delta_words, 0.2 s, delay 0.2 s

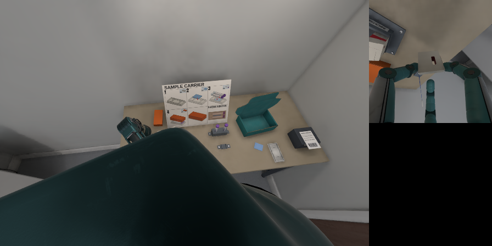R -263 783 350, -38 91 15, -91 -34 -24, 45, tips 0 -35 152, 31 18 152, -18 10 148. Base. Head 64 60. Camera 1690, 0 87 50, 100 0 0

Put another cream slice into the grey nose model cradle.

R right 31 up 29 away 23 ccw 17 close 15t500512497i485492496m500500500 B500500500
